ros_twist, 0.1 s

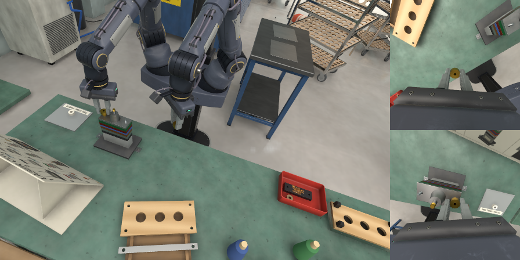R 524 -177 972, 0 0 -100, 32 -95 0, 24. L 519 108 1032, 0 0 -100, -63 -77 0, 22. Base. Camera 1032 253 1576, -68 -10 -73, -31 94 16

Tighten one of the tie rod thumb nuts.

right_twist: {linear: {x: 0.000, y: 0.000, z: 0.000}, angular: {x: 0.02, y: 0.02, z: 0.02}}
right_gripper: {position: 0.034}
left_twist: {linear: {x: 0.000, y: 0.000, z: 0.000}, angular: {x: 0.00, y: 0.00, z: 0.00}}
left_gripper: {position: 0.000}
cmd_vel: {linear: {x: 0.000, y: 0.000}, angular: {z: 0.00}}
